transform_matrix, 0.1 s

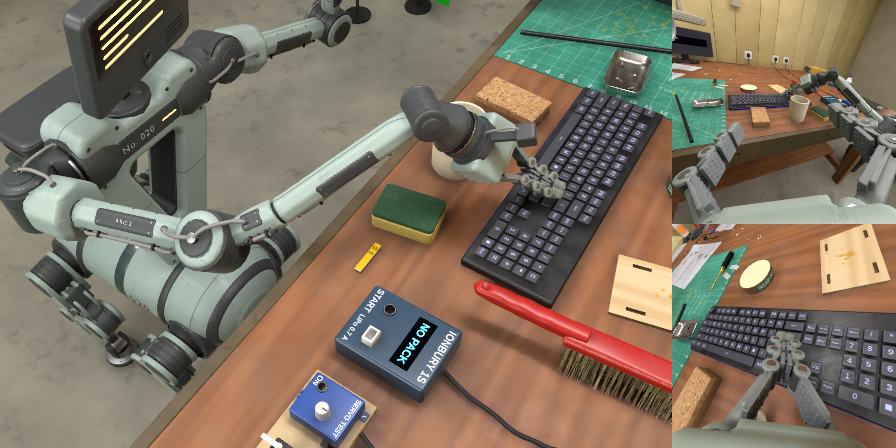R 767 187 973, 61 48 -63, 13 -85 -52, 0. L 370 402 1104, 90 -43 -11, -36 -85 38, 116. Camera 913 -500 1693, -39 50 -78, 82 58 -4
right matrix: 0.779 0.127 0.614 0.767 -0.238 -0.846 0.478 0.187 0.580 -0.518 -0.629 0.973; gripper: 0.000
left matrix: 0.254 -0.359 0.898 0.370 0.301 -0.853 -0.426 0.402 0.919 0.379 -0.109 1.104; gripper: 0.116

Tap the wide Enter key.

right matrix: 0.775 0.129 0.618 0.767 -0.242 -0.844 0.479 0.187 0.583 -0.521 -0.623 0.962
left matrix: 0.254 -0.360 0.898 0.370 0.302 -0.853 -0.427 0.402 0.919 0.379 -0.108 1.105
